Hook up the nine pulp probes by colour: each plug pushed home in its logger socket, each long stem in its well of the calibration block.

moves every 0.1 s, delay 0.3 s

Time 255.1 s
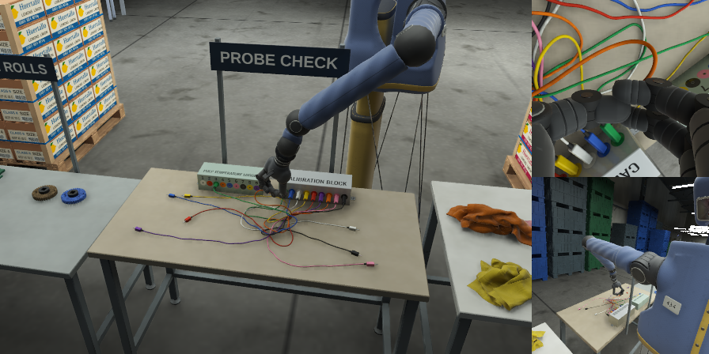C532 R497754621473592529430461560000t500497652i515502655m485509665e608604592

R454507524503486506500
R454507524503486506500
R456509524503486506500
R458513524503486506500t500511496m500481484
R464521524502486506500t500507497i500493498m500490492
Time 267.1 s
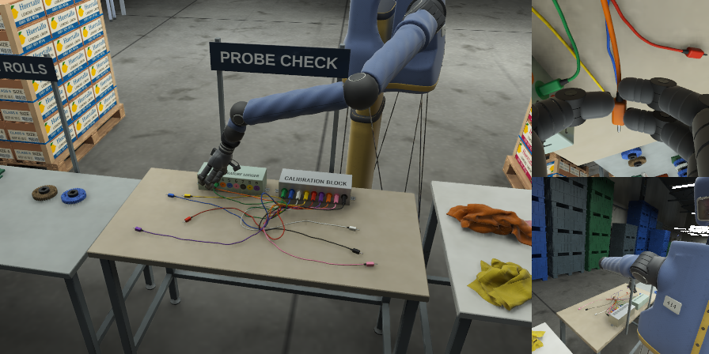C532 R442759640459591502450479416005t500483659i515507661m485514660e578644611

R499498502500500501500
hold
hold
hold
R505499501498504501500
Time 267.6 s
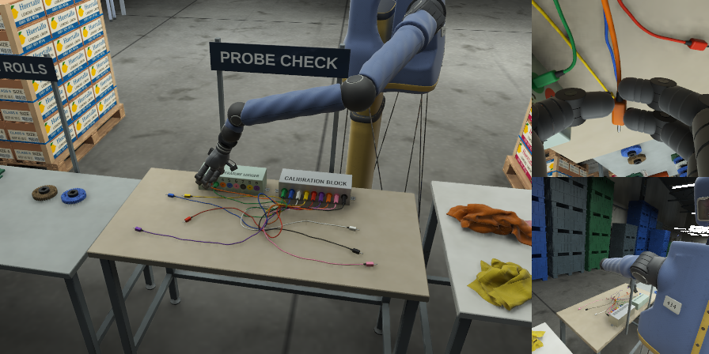C532 R439759641458591502450479416005t500483659i515507661m485514660e577646613

R508500501496509501500
R511500500494513501500
R513501500493515501500
R514501500492516502500
R514502501492516502500
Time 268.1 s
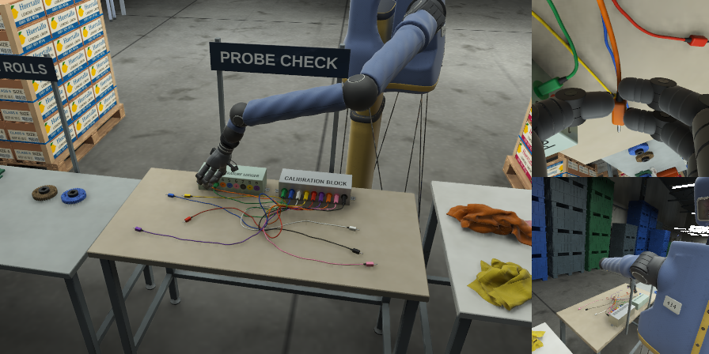C532 R442759641457590503441474424005t500483659i515507661m485514660e578645611

R513501501493516502500
R513501501493516502500
R511502502493516502500
R509503502493516503500
R507506504494516504500
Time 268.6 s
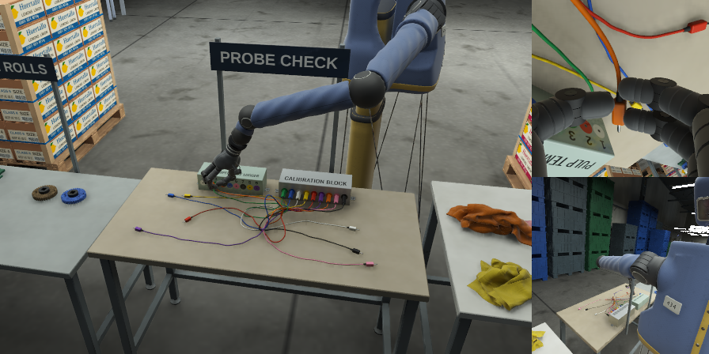C532 R448761641455589503422463449005t500483659i515507661m485514660e583640607

R505508506494516505500
R502509506494516506500
R502509506495516506500
R502509507495516506500
R502509507495516507500
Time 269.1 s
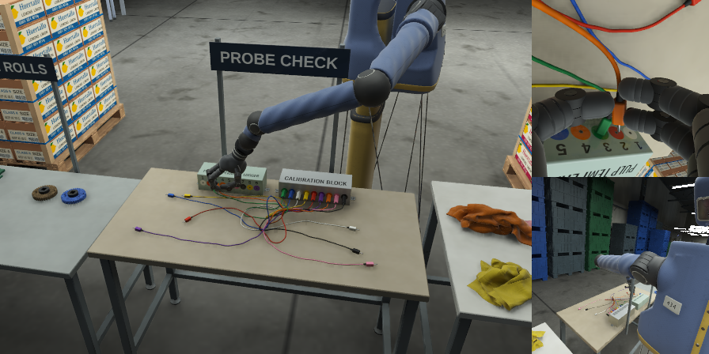C532 R451765643450586507415452480005t500483659i515507661m485514660e586639605

R502509506495516507500
R502508506495516506500
R502507505496513505500
R502505504497509504500
R501501502498505502500
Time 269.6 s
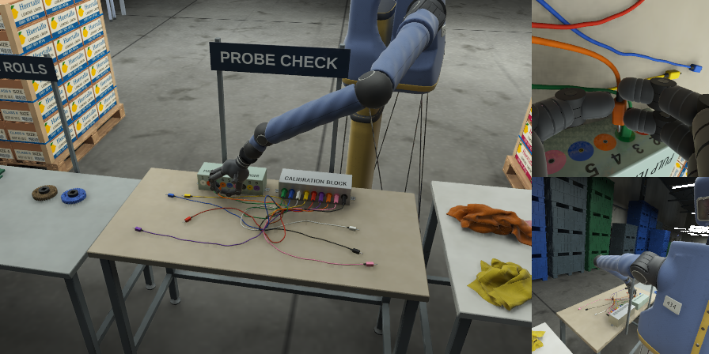C532 R451771646444581515419442511005t500483659i515507661m485514660e587640604

hold
hold
hold
R503498508
R504499514500501501500
R504499514
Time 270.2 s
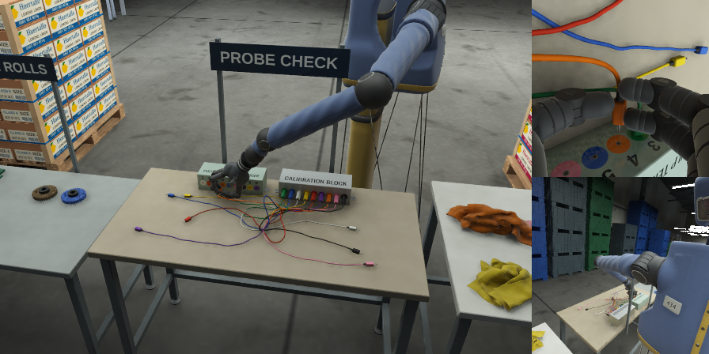C532 R451773647443580518422440520005t500483659i515507661m485514660e587641604

R503498510
R502498509
R502499509
hold
R502498505
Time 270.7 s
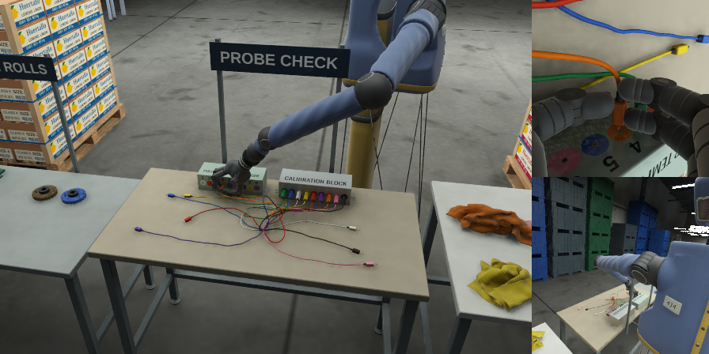C532 R452773652442579518423439520005t500483658i515507661m485514660e587641604

hold
hold
R502499507
R503499510
R504498512
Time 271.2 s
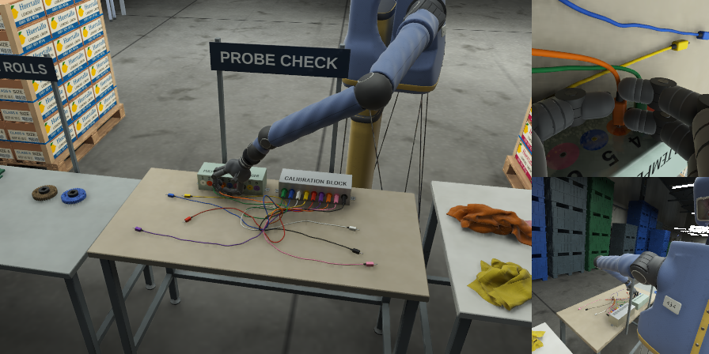C532 R452773653442579518423439520005t500483658i515507660m485514660e587641604

R504498514
hold
hold
hold
R502499505t500503499i500499499m500497499
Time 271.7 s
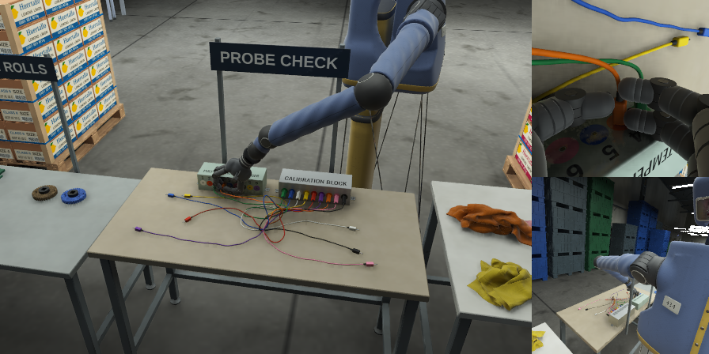C532 R453773655442579518423439520005t500483658i515507660m485514661e587641604

R501499502t500499499i500505499m500502499
R501499501t500495501i500512500m500506500
Rt500493500i500515500m500508499
Rt500493501i500513501m500508500
Rt500496500i500507500m500508500
Rt500499500i500502500m500506501
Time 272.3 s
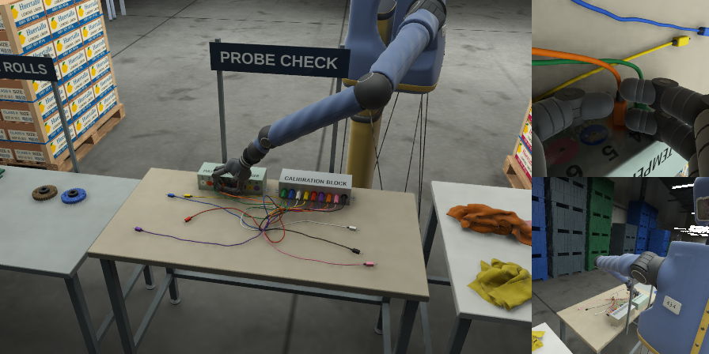C532 R452773655442579519423439520011t500481658i515513660m485516660e587641605

R502497500m500505501
R505489496m500503501
R508480491500500499500m500501501
R507472486499499498500m500498500
R505468484499497497500m500497500
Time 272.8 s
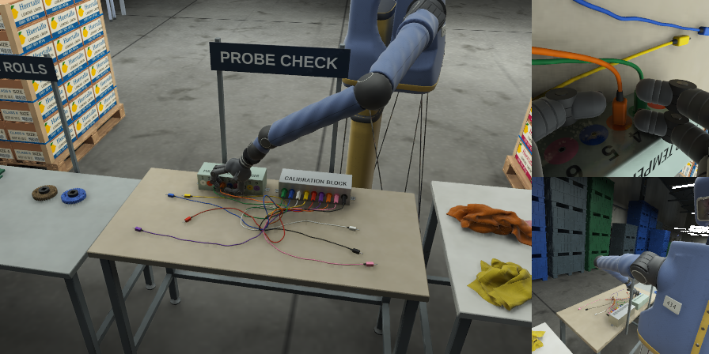C532 R453772655442579519423439520025t500476659i515522660m485525660e588640604

R504464478499495495500
R507462474499494494500
R518467471499493493500
R529473470500493492500m500499500
R535476469501493492500
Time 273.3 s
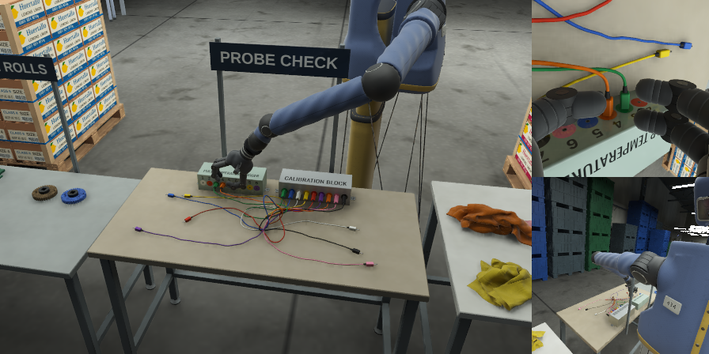C532 R455757645446583514419444516024t500476659i515522660m485523660e593628599

R537477468501493492500
R537478468500494492500
R536478468500494492500
R536478468500493492500
R536478469501493492500e519473495
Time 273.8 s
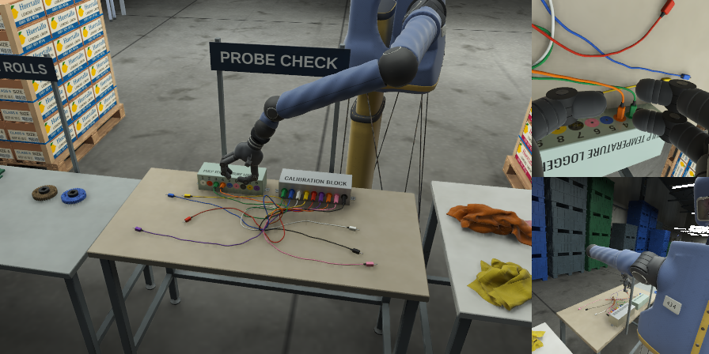C532 R472743627456589508411456505024t500476659i515522660m485522660e605613593

R536478468501493492500
R536478468500493492500
R537478468500494492500
R537479468501494492500
R536479468501493492500
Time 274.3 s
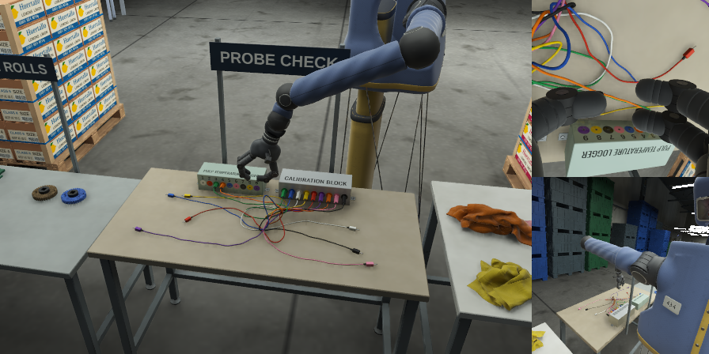C532 R491732609468595504406468493024t500476659i515522660m485522660e616597590

R535478468500493492500
R536478468500493492500
R536479468500493492500
R536479469500493492500
R535478469500494492500
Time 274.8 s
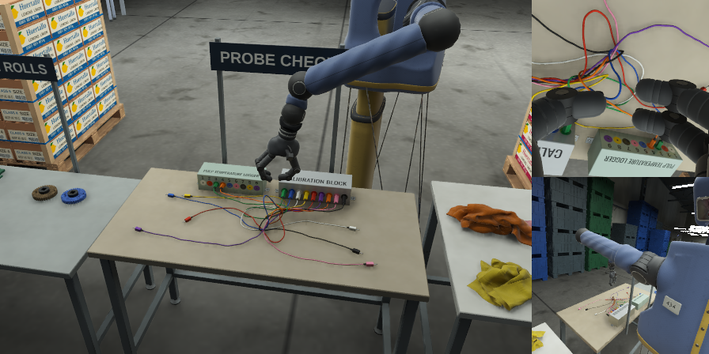C532 R511721592480598501404481480024t500476659i515522660m485522660e627584590

R535478468501494492500
R533479469501493492500
R528482475500494493500
R520487482500496495500
R511493491
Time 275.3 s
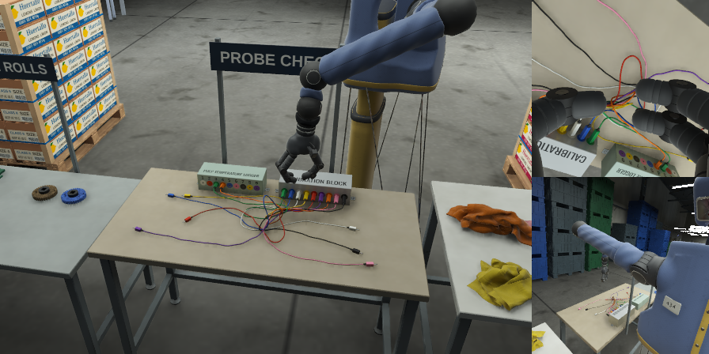C532 R530710573494600500405494468024t500476659i515522660m485522660e635574591

R503497498
hold
hold
hold
hold
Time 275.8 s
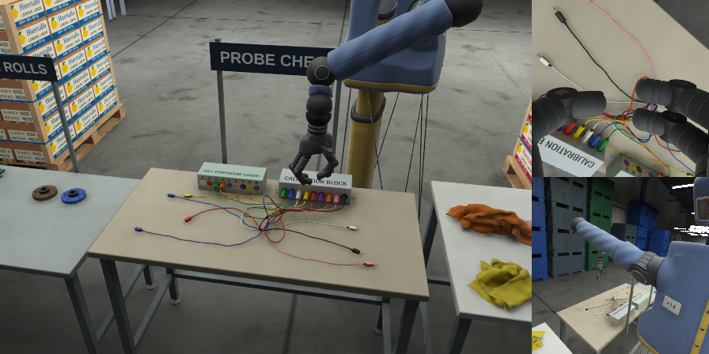C532 R538705566499600501407500463024t500476659i515522660m485522660e636571592

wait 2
R499499502
hold
R500499502
hold
R500498502
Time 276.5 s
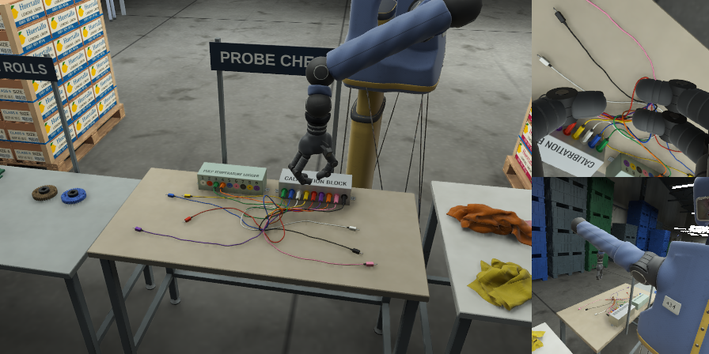C532 R538706567500600501407500463024t500476659i515522660m485522660e636572592

B497501501
B494501502
B490502504
B487502505
B484503505
B481504506
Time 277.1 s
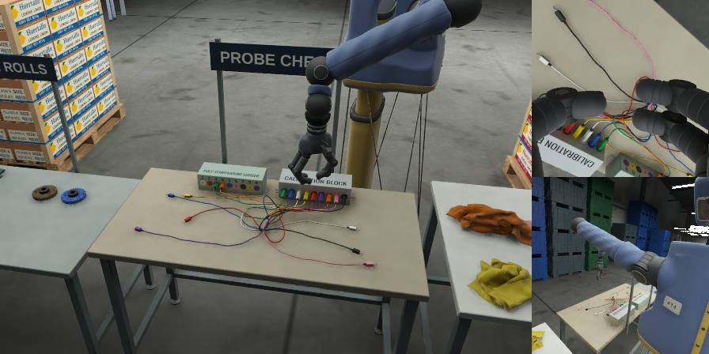C532 R537706567499600501407500463024t500476659i515522660m485522660e635571593

B478505507
B475505509
B471505510
B468506510
B466507511
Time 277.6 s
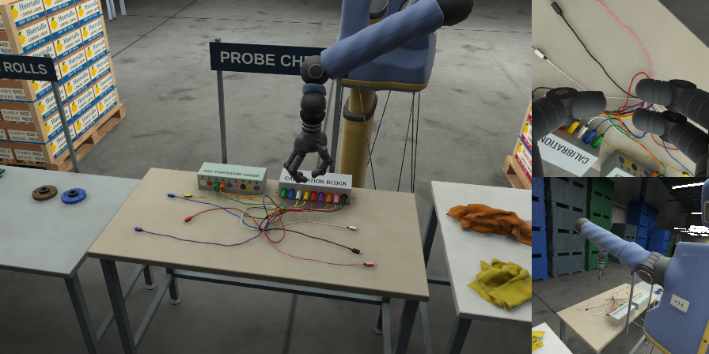C532 R533706570499600501408500460024t500476659i515522660m485522660e631571598

B463507512
B460507513
B457508515
B455508516
B452509516
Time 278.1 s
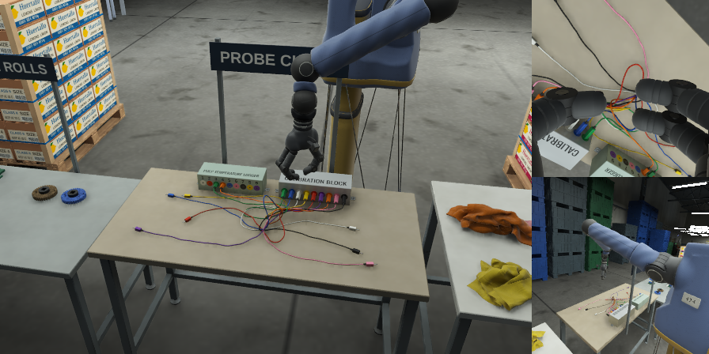C532 R526706575499600500410500456024t500476659i515522660m485522660e622571607

B450509516
B448510517
B445510518
B443510519
B441510520
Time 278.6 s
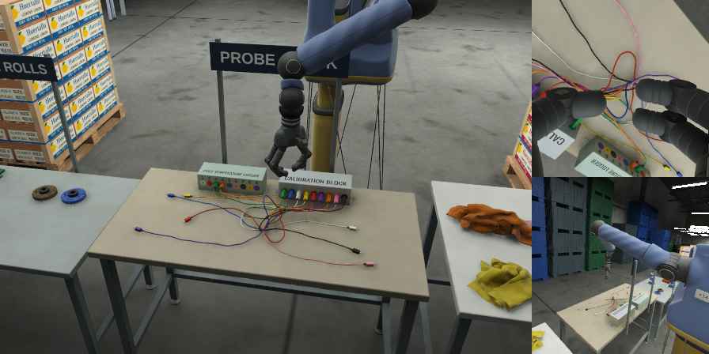C532 R516706580499600500413500451024t500476659i515522660m485522660e610571618

B440511520
B438512520
B436512521
B435511522
B434512522
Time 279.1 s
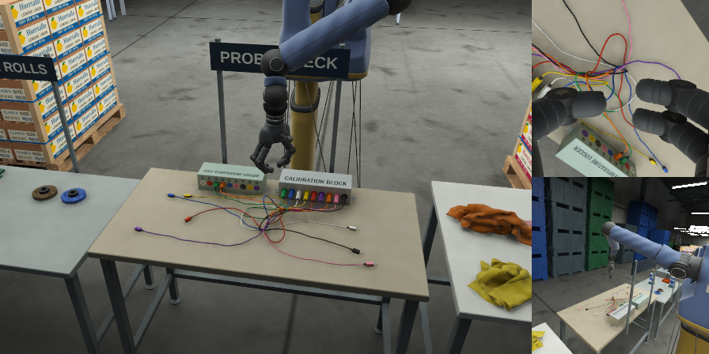C532 R503706586499600500417500444024t500476659i515522660m485522660e594571631

B433512523
B431512523
B430512523
B430513523
B430513524
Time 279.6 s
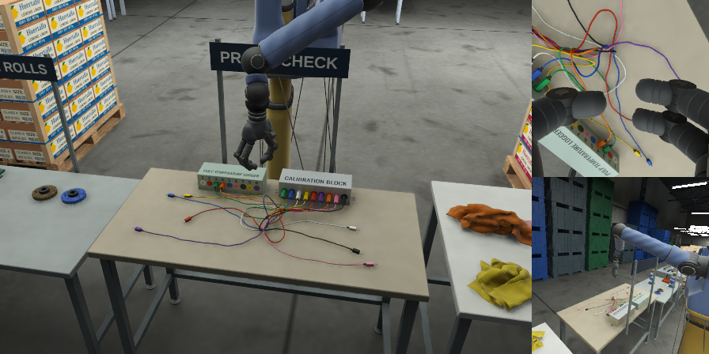C532 R489706592499600500422500438024t500476659i515522660m485522660e575571645

B429512524
B429512523
B429513523
B428513524
B429513524
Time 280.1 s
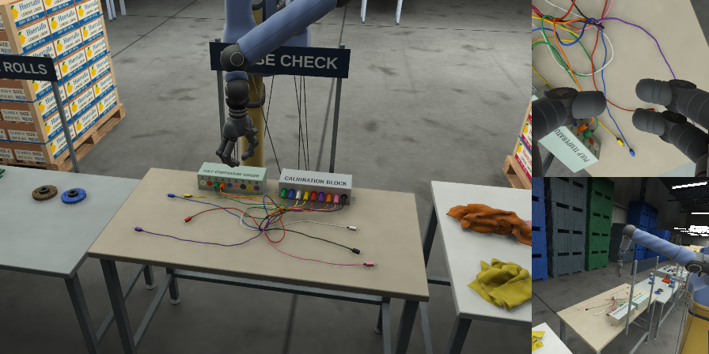C532 R473705597499600500428500431024t500476659i515522660m485522660e554571657

B429513524
B430512523
B431512523
B432512523
B432512523
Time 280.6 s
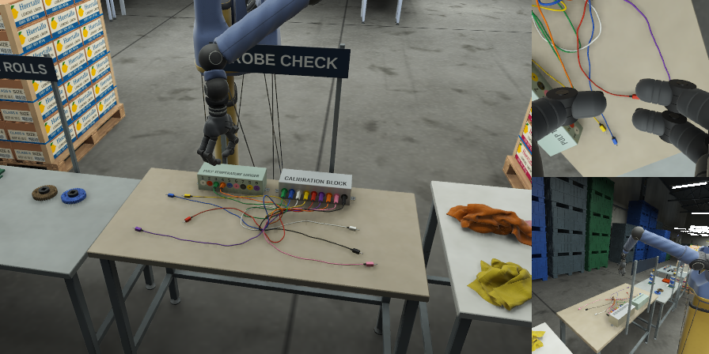C532 R456705600499600500434500425024t500476659i515522660m485522660e532571667

B433512522
B434512522
B436511521
B438511520
B440511520
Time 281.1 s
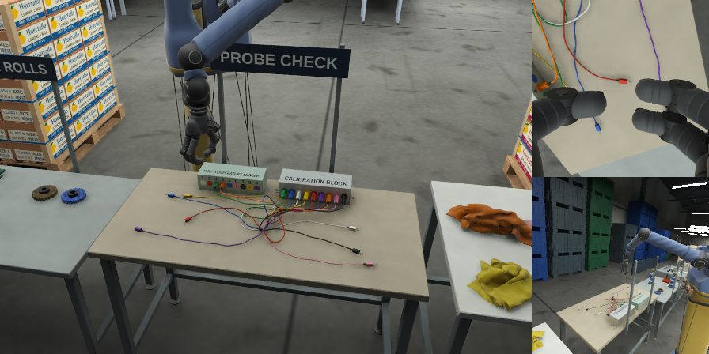C532 R440706601499600500441500419024t500476659i515522660m485522660e510571675

B441511520
B443510519
B445510518
B447510518
B450509517
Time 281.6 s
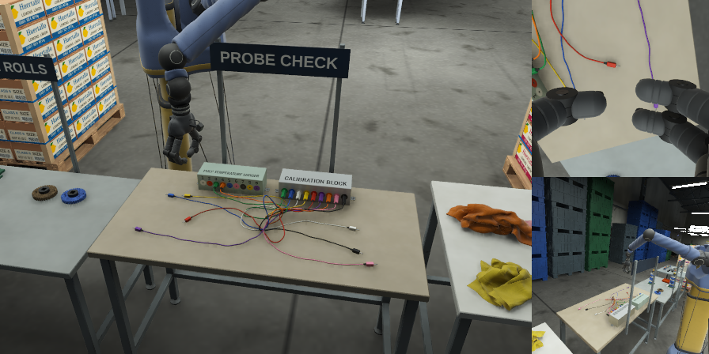C532 R426706602499600500447500415024t500476659i515522660m485522660e490571680

B452509516
B454509515
B457508515
B460507514
B462507512
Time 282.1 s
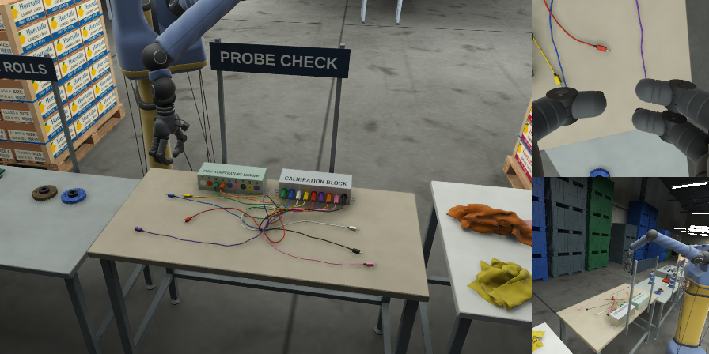C532 R414706601499600500453500412024t500476659i515522660m485522660e473572684

B465506511
B469506511
B472506510
B474505508
B477504508
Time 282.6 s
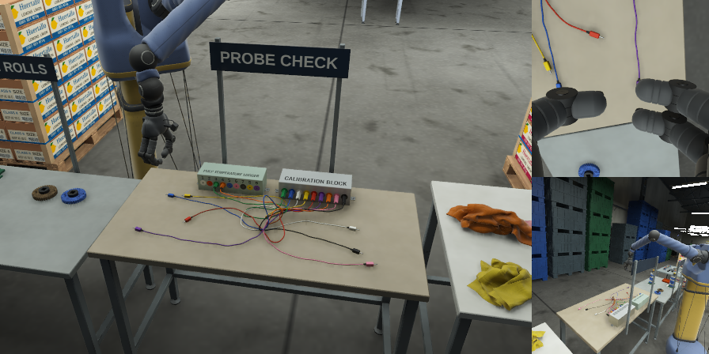C532 R405706600499600500457500410024t500476659i515522660m485522660e461571685

B481504507
B484503505
B487502504
B490502504
B493502502
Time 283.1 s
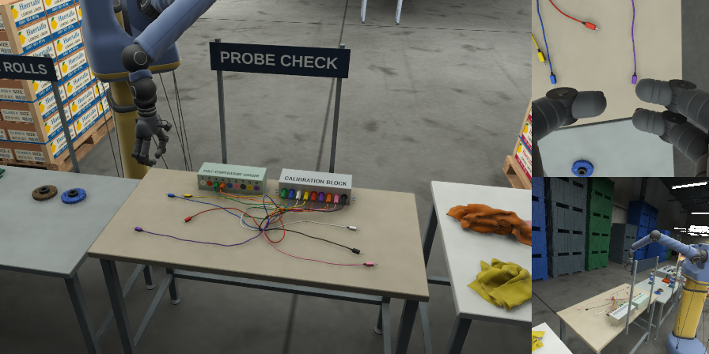C532 R400706599499600500459500409024t500476659i515522660m485522660e453572686

hold
hold
hold
hold
hold
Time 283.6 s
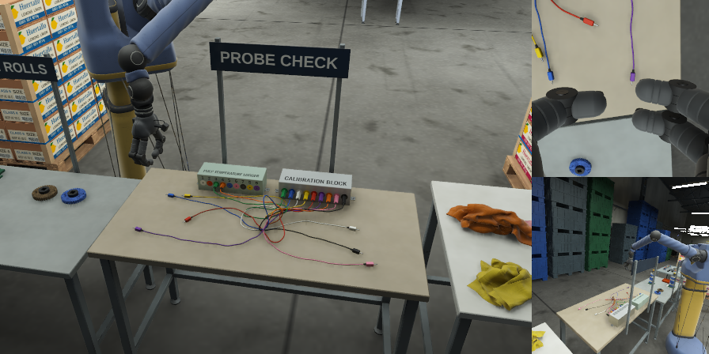C532 R399706599499600500460500408024t500476659i515522660m485522660e451571686

hold
R499501502500499500500t500499500i500501500m500501500
R503513504500495500500t500495500i500505500m500505500
R508528506500490500500
R513541507500485501500
